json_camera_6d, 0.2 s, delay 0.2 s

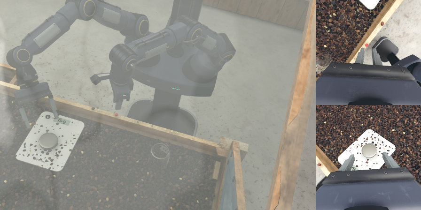R -397 52 1227, 28 94 18, -86 33 -40, 86. L -146 -7 1286, -17 63 75, -29 -76 58, 23. Camera 1113, 12 -63 -77
{"right": {"position": [-0.397, 0.052, 1.227], "rotation": [0.437, 0.038, -0.899, -0.855, 0.328, -0.402], "gripper": 0.086}, "left": {"position": [-0.146, -0.007, 1.286], "rotation": [-0.942, 0.120, -0.313, -0.289, -0.764, 0.577], "gripper": 0.023}}

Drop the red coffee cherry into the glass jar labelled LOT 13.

{"right": {"position": [-0.397, 0.052, 1.227], "rotation": [0.436, 0.038, -0.899, -0.855, 0.328, -0.401], "gripper": 0.086}, "left": {"position": [-0.149, 0.012, 1.303], "rotation": [-0.940, 0.127, -0.317, -0.297, -0.763, 0.575], "gripper": 0.023}}
